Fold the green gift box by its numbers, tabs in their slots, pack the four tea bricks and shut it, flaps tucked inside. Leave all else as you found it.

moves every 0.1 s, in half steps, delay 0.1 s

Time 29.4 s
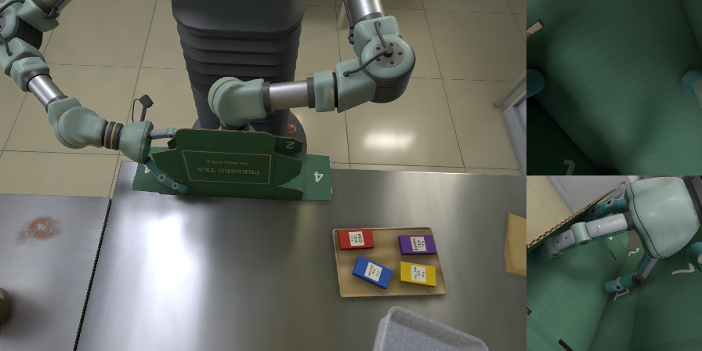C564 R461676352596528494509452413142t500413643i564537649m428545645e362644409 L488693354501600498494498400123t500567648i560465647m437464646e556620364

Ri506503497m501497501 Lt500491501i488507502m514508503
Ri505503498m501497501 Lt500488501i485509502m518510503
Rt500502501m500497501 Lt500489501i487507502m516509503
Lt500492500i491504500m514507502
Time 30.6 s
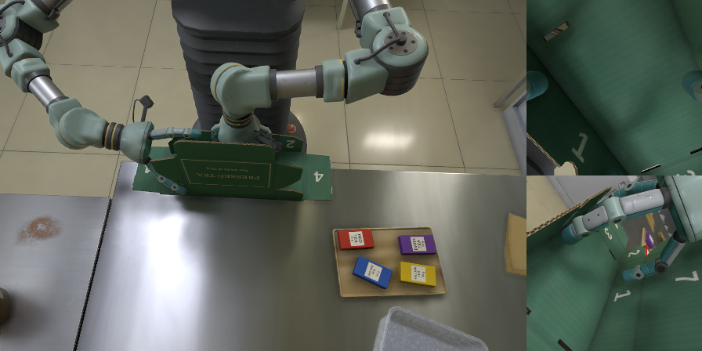C564 R462676352596528494508452413142t500411642i570540646m426546643e362644409 L490681355500600500496500400119t500568647i558466647m442466647e559614365

Rt500503502i499500501m505495503 L588430509502462518500t500489500i494504500m507504500
Rt500502501i503502499m502497501 L612462507505448525500t500486500i491506500m509505500
Ri504503498m500497501 L624486507511436529500t500489500i491506500m509505500
Rt500502500i504502497m500497500 L628500507517432530500i491505500m509505500
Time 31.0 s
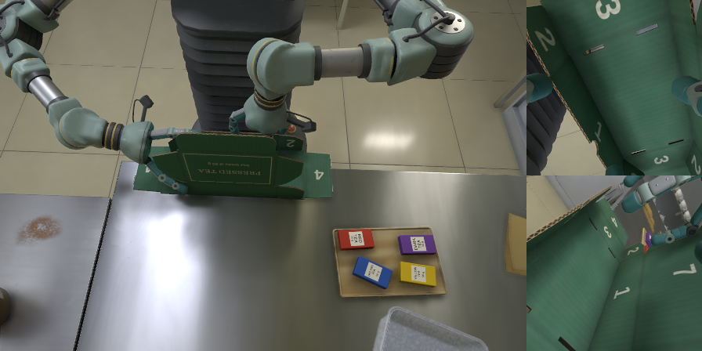C564 R462676352596528494508452413142t500411643i568539648m428545645e362644409 L504670356489599500518502402102t500557647i552470647m448470647e576609370

R502498502i504502498m500497500 L624510509527432529500t500498500i490505500m510505500
Rt500502501m500497501 L615520514541438527500t500497500i490505500m510505500
Rt500502501m500497501 L605534519555444527500t500494500i490506500m510506500
L590548523566454524500t500492500i490506500m510506500
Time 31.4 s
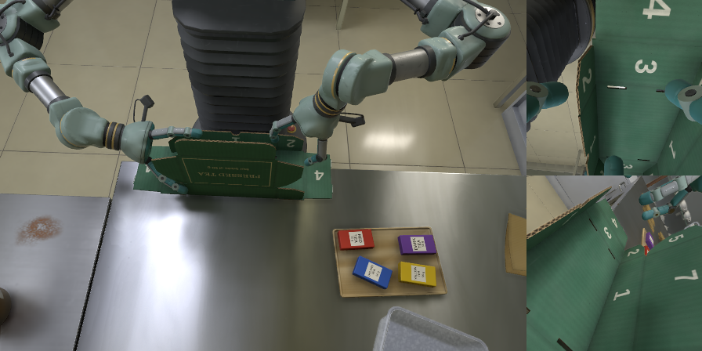C564 R462676352596528494508452413142t500410642i572542646m425546643e362644409 L522671358473596507549519415086t500554647i543475647m457475647e601618385

Rt500502501i501500499m501497501 L568556522560464517500t500491500i495503500m505503500
L535558514541480511500t500488500i495503500m505503500
Rt500503502i499499501m504496503 L507548509t500497500i495503499m505503499
Ri499500501m504496502 L495530505506498501500t500489497i482510494m518511494
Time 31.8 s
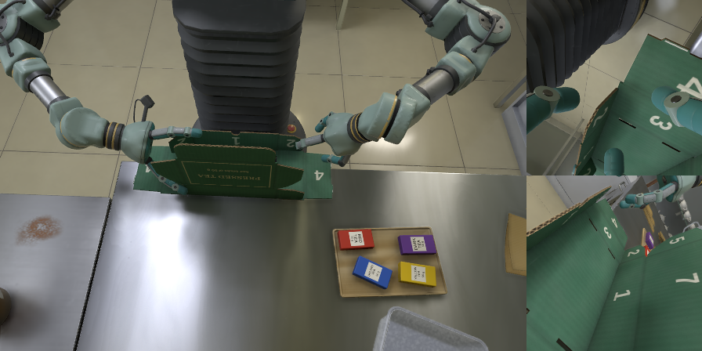C564 R462676352596528494508452413142t500409641i573542645m424547643e362644409 L534680361458586530562551440065t500542647i534480647m466480647e608626393

Rm503496502 L494512503t500497499i497502499m503502499
Ri499499500m504495502 Lt500487497i489507496m511507496
Rt500505502i496497502m507493504 Lt500501502i508496503m492495503
hold
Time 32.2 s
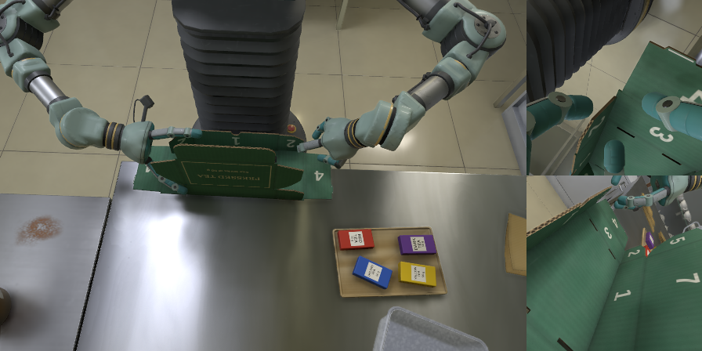C564 R462676352596528494508452413142t500409642i571541646m425547643e362644409 L533684362458585532562553442039t500531645i523487644m477487644e608629393

Rt500504501i499500500m505495503 Lt500505502
Rt500503501i501501499m503496502 Lt500502500
Rt500502501i503502498m501496501 Li501499500
L498498502
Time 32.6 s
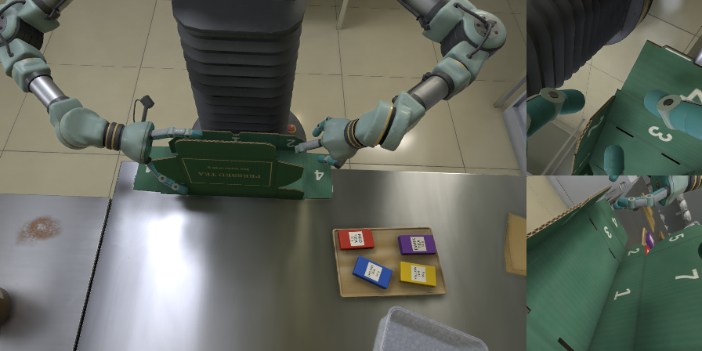C564 R462676352596528494508452413142t500410642i569540647m426546644e362644409 L533684362458585532562553442056t500536647i531483647m469482647e608629393

Ri502502499m500496501
Ri502501499m500497501
hold
hold
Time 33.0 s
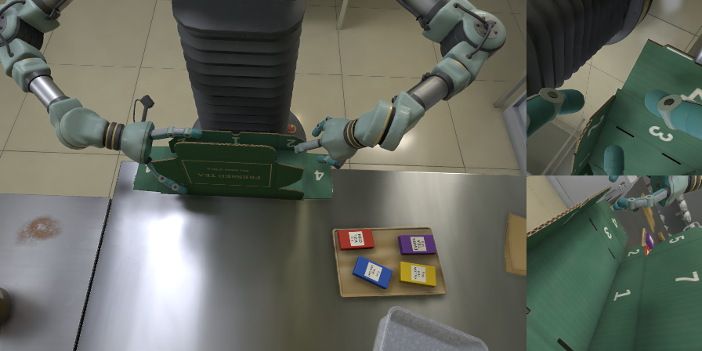C564 R462676352596528494508452413142t500409642i572542645m425547643e362644409 L533684362458585532562553442056t500536647i531482647m469482647e607629393

Rt500502501
L498498502
Ri501501500 L486504502500494500500
L468512502500484500500
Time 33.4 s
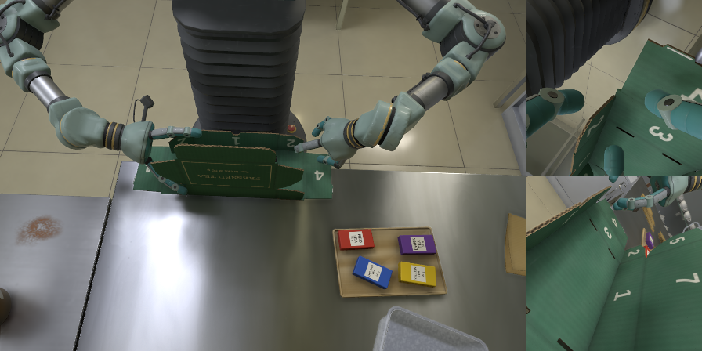C564 R462676352596528494508452413142t500409642i573542645m424547643e362644409 L533684362458585532562553442056t500536647i531482647m469482647e607629393

Ri499500500m503496502 L464520502500474500500
Rt500506503i494496503m508493505 L472524501500464500500
R502498502t500511505i488493505m514489507 L484520496498442500500
R504498502t500513505i486492505m516488507 L491510489498416500500
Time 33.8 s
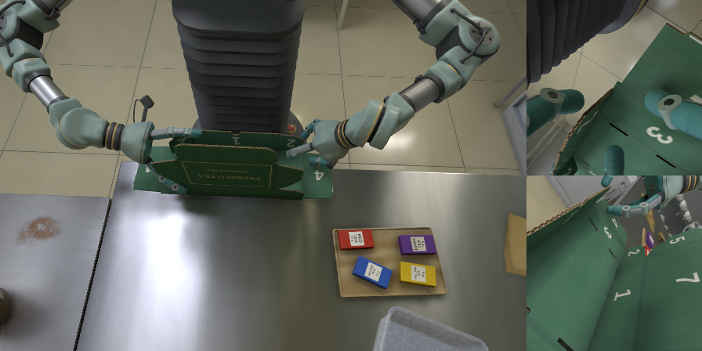C564 R462676352596528494508452413142t500410642i570541646m426546644e362644409 L527688361454585525571553453056t500536647i531482647m469482647e607632393

R506498501t500507503i495497502m509493504 L494502485498394500500e535538557
R510498501t500502501i503502499m503496501 L494500483500382500500e525566559
R512498501t500499500i507504498m499498500 L498500480500376502500e505590555
R512498501i507504498m499498500 L501498478500374502500t500502501e495586542
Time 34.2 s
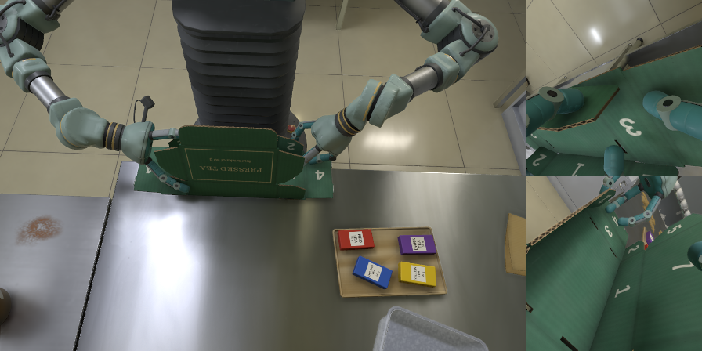C564 R462677351596528494508452413142t500413644i564537649m430544645e362645409 L526689358449586495586551500056t500535646i532483647m469482647e612638402

Rt500500499i506503498m499497501 L487490476500408502500t500503501
R508498503i504502498m500497501 L460480477500466500500i498498500
Ri503502498m501497501 L436476478500512498500i498498500
Rm502497501 L428480481501530494500t500499500i498496500
